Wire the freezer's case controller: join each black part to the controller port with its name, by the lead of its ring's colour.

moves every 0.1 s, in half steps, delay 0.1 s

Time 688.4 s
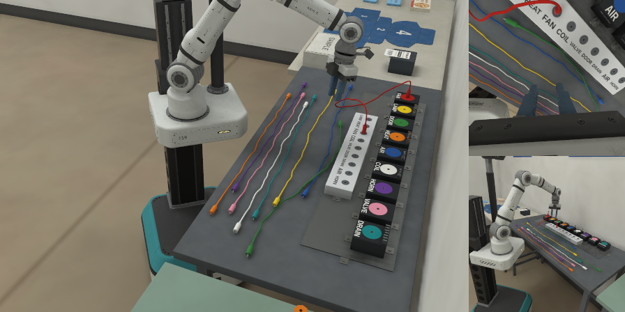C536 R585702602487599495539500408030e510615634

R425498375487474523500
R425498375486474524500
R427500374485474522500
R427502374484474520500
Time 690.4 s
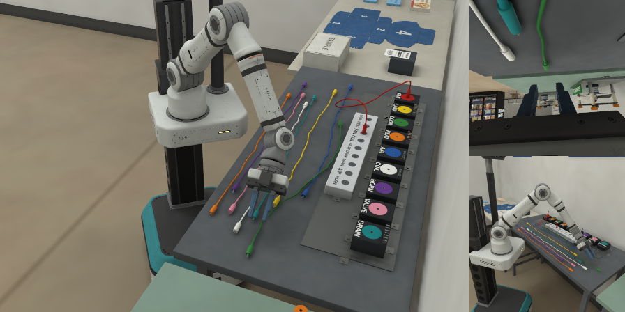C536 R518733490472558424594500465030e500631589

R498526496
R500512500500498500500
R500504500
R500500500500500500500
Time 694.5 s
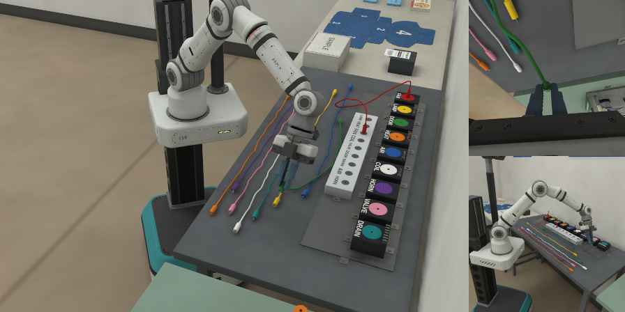C536 R538712505473588462581499441012e501626595

R589484604538534466500
R592494609536536462500
R594500610535536460500
R597502611533536459500
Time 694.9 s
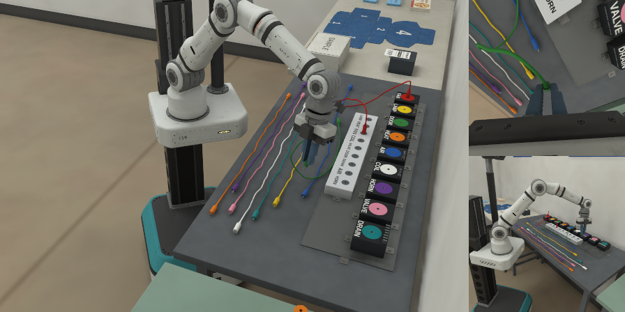C536 R557709528491599492563499423012e503625599

R596502609531536456500
R594498610527536453500
R593498608522536454500
R590504601519534455500
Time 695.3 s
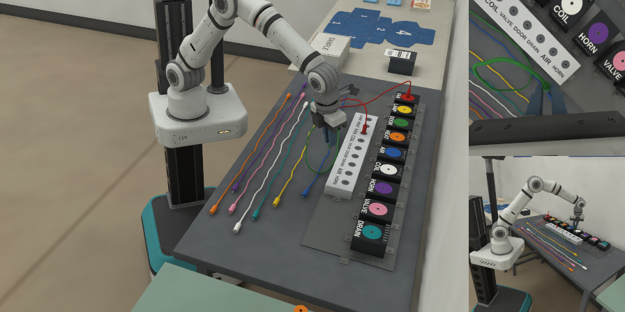C536 R578708551524596510542499409012e503621605

R584512591516530459500
R573530574511524466500
R561550558507520476500
R546568539505514484500
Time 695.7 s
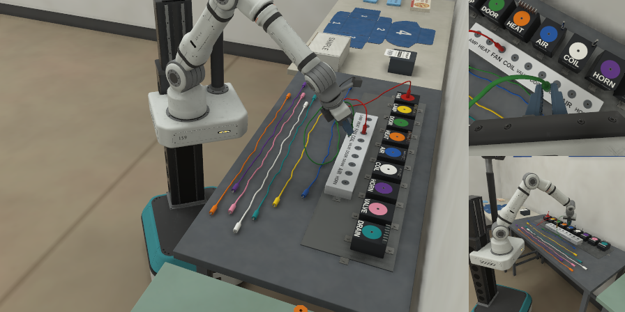C536 R595712569552585512523499403012e502617613

R535574522
R524568510501502497500
R516554505
R508536502
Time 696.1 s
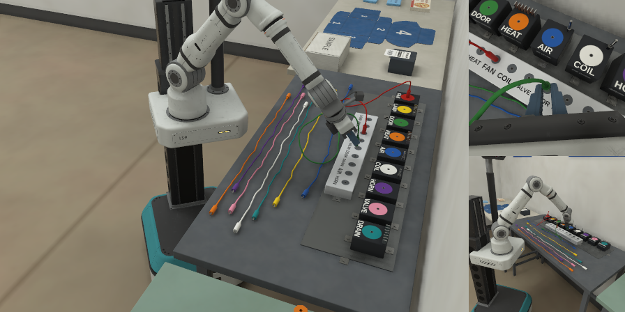C536 R603726574557581511519500402012e510622612

R504520500
R503508501
hold
hold
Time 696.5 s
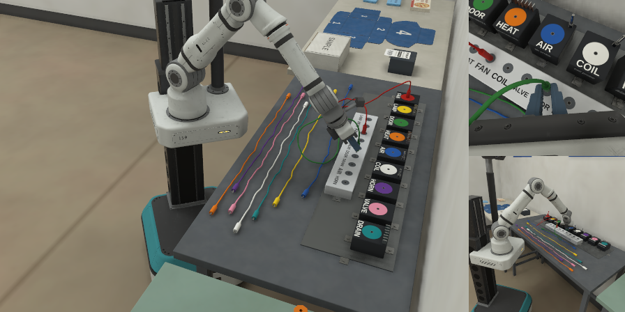C536 R604730574557581511519500402012e512624610

hold
hold
hold
hold
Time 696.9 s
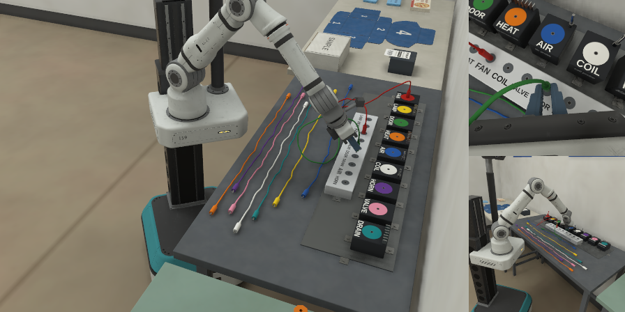C536 R604730574557581511519500402012e512624610

hold
hold
hold
hold
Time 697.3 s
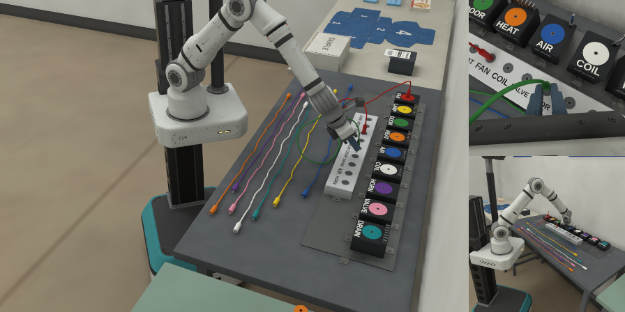C536 R604730574557581511519500402012e512624610

hold
hold
hold
hold
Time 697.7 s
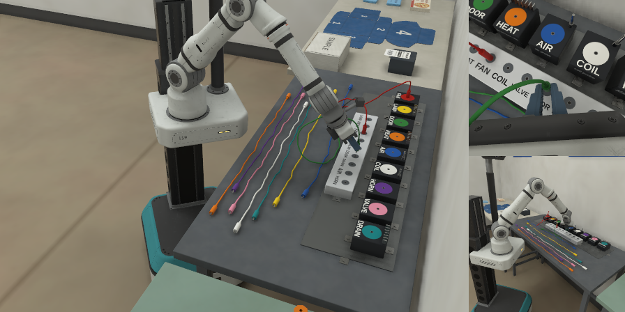C536 R604730574557581511519500402012e512624610

R500506500
R500512500
R498518501
R498518501
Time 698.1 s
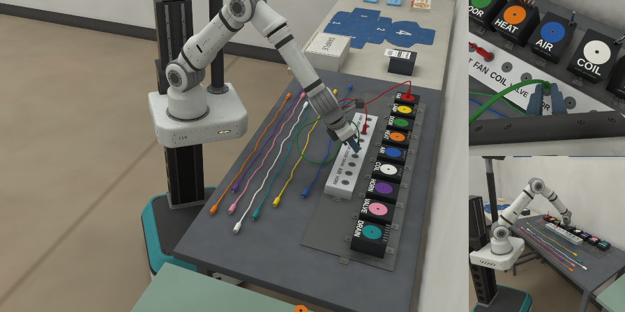C536 R604732574557581511519500402012e513625610

R498520501
R500520500
R500522500
R500528500
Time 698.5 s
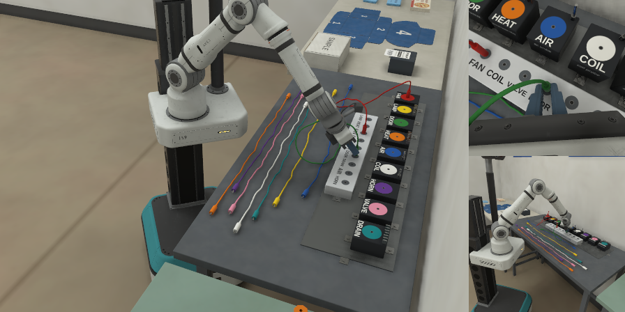C536 R604735574557581511519500402012e514626609

R500528500
R500528500
hold
hold
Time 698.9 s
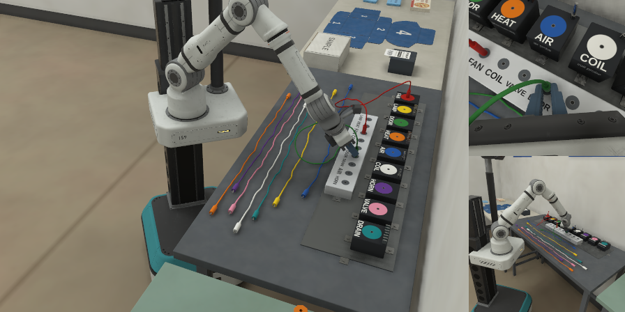C536 R603736574559580511519500402012e515627608

hold
R502520499
R502512499
R502504499
R500498500
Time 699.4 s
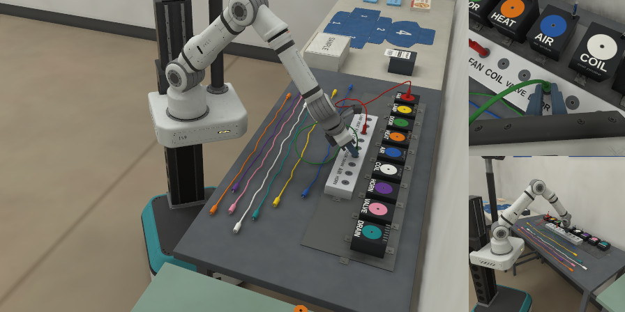C536 R603736574558581511519500402012e515627608

R500496500
hold
hold
R500496500500500500517
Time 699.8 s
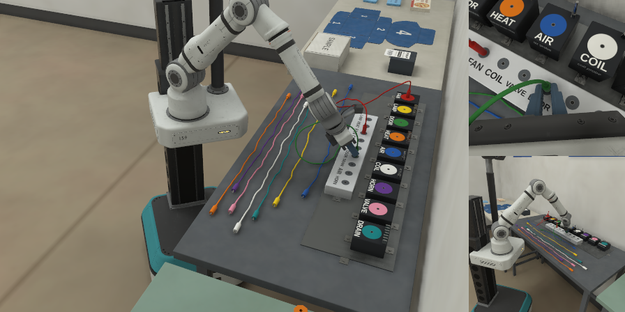C536 R604736574557582511519500402012e515627608

hold
hold
hold
hold
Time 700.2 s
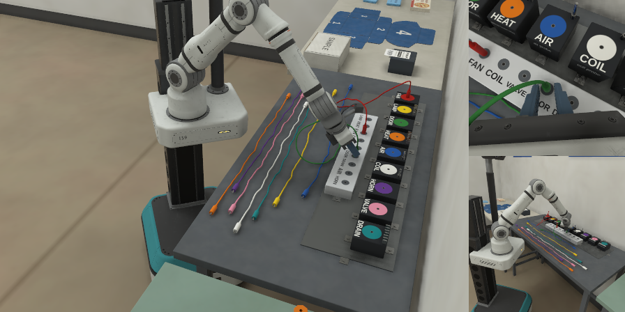C536 R604736574557582511519500402028e515626609

hold
R497498499
R493490499
R483476498
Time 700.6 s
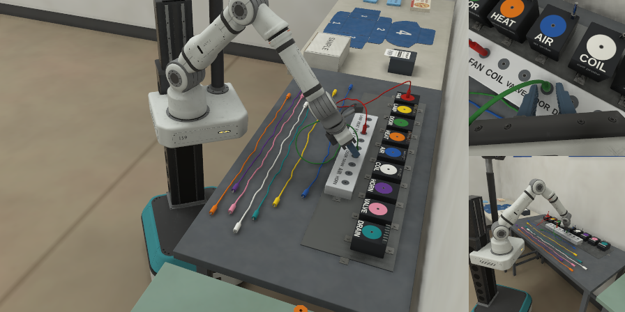C536 R603735574557582511519500402029e514626609

R472460495
R464438492
R454420491
R450412496499504503500
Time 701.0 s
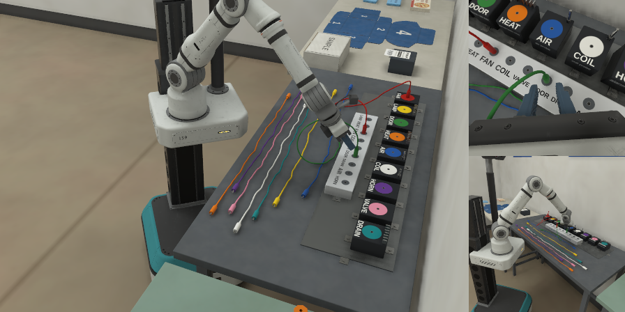C536 R597725573557581511519500402029e508621611

R454412503499510507500
R465426515499518514500
R478444526498524522500
R491464537499530528500
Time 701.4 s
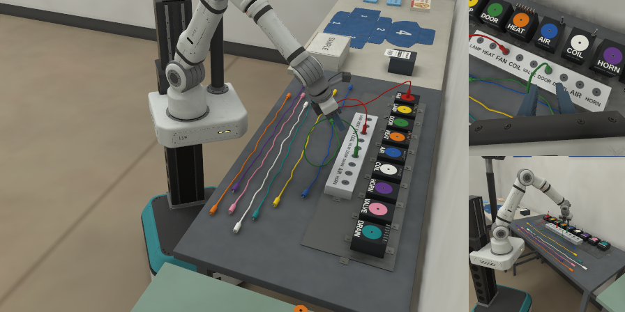C536 R588708574552586505509500400029e496612620

R502480545502538533500
R508490553504544537500
R509494559509550541500
R508494561512554543500
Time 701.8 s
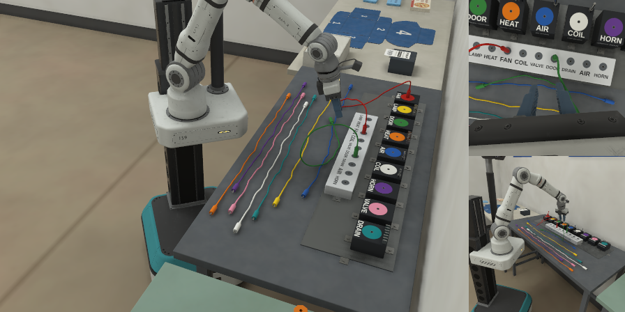C536 R588704584529596495481501402029e496609628

R510494565517556543500
R512496568521556543500
R512498568527558540500
R512504568532558537500
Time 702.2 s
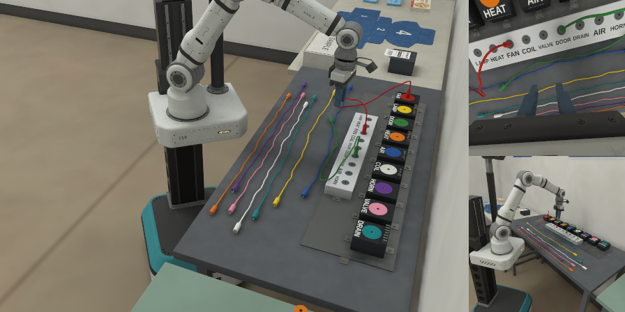C536 R590702598496600503443500418029e508615629

R512512568536556533500
R513526570539556529500
R514542568541558525500
R515558565543556520500
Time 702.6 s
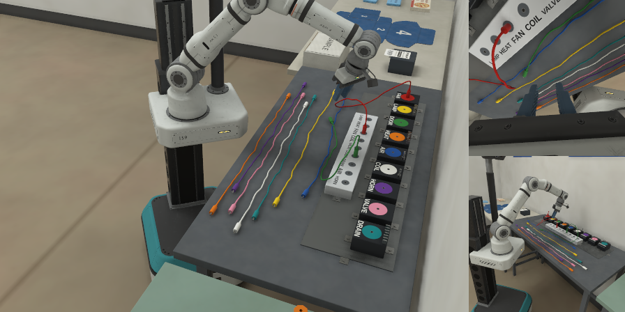C536 R593706613480592533414500449029e521624626

R514576563543554515500
R513586557540548510500
R509590545533540507500
R506584531524532503500
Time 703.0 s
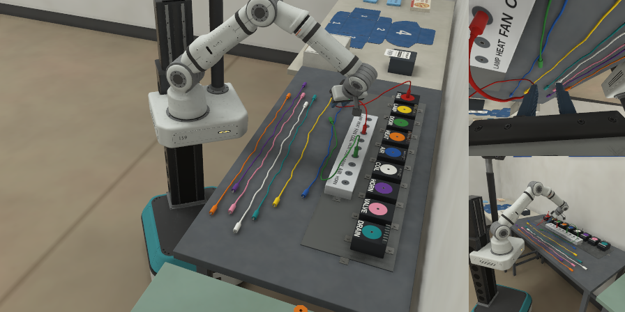C536 R596723626489576565401500483029e528632620

R504572520516520500500
R503556510508510498500
R502538504
R498522501500502500500
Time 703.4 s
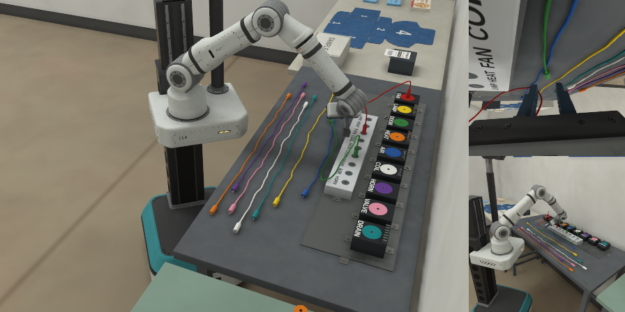C536 R597737630497568573400500496029e532639617

hold
hold
hold
R499504514500498500489
